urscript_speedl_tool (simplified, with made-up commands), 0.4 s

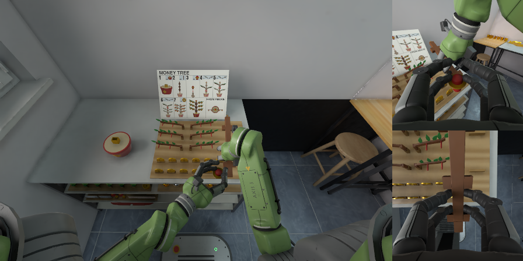R 135 601 338, 1 92 38, 100 0 -1, 15, tips 18 -15 146, 18 16 146, -18 16 145, -18 -15 145. L 76 521 234, 67 18 72, 74 0 -68, 19, tips 18 17 146, 18 -17 147, -18 -17 147, -18 18 147. Base. Head 0 52. Camera 792, 0 79 61, 100 0 0

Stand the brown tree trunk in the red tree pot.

right: speedl(in_tool([0.000, -0.004, -0.001, 0.00, 0.00, 0.00]), a=5)
right: rq_move(254)
right: set_thumb([0.000, 0.000, 0.000])
right: set_index([0.000, 0.000, 0.000])
right: set_middle([0.000, 0.000, 0.000])
right: set_ring([0.000, 0.000, 0.000])
left: speedl(in_tool([0.000, -0.003, -0.003, 0.00, -0.01, 0.01]), a=5)
left: rq_move(217)
left: set_thumb([0.000, 0.000, 0.000])
left: set_index([0.000, 0.000, 0.000])
left: set_middle([0.000, 0.000, 0.000])
left: set_ring([0.000, -0.005, 0.000])
set_base([0.000, 0.165, -0.008])
set_head([0.00, 0.00])
